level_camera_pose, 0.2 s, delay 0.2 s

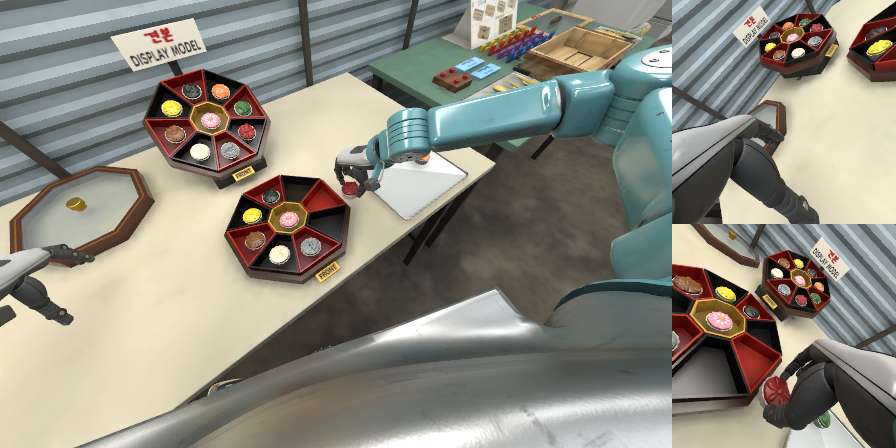R 36 442 395, 0 100 1, -71 0 71, 26, tips 15 18 124, 15 74 125, 7 44 63. L -482 426 136, 0 100 0, 27 0 -96, 96, tips 15 12 123, 21 -105 124, 4 -105 125. Base. Head -19 57. Camera 528, 0 84 54, 100 0 0
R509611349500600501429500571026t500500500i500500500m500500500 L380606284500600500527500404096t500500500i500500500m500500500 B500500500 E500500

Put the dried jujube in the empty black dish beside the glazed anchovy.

R496611333500600500414499552010t501509499i501490499 E501500
